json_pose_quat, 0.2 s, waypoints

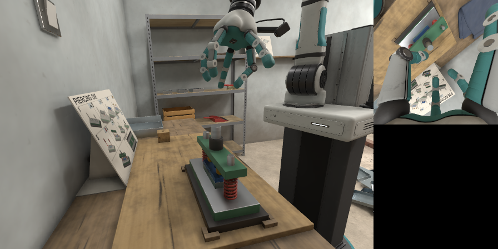R 544 112 1111, 39 9 -92, 89 -28 35, 59, tips 0 -38 147, 112 -37 129, 22 30 146, -22 30 146, -109 -35 132. Base. Camera 795 458 1112, -38 -89 -26, -91 41 -6
{"arm": {"position": [0.544, 0.112, 1.111], "rotation": [0.085, 0.778, 0.594, 0.186], "gripper": 0.059, "thumb": [0.000, -0.038, 0.147], "index": [0.112, -0.037, 0.129], "middle": [0.022, 0.030, 0.146], "ring": [-0.022, 0.030, 0.146], "little": [-0.109, -0.035, 0.132]}, "base": [0.000, 0.000, 0.000]}

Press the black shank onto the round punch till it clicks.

{"arm": {"position": [0.530, 0.108, 1.125], "rotation": [0.111, 0.765, 0.584, 0.246], "gripper": 0.060, "index": [0.112, -0.036, 0.130], "middle": [0.022, 0.031, 0.146], "ring": [-0.022, 0.031, 0.146], "little": [-0.113, -0.036, 0.129]}, "base": [0.000, -0.001, 0.000]}
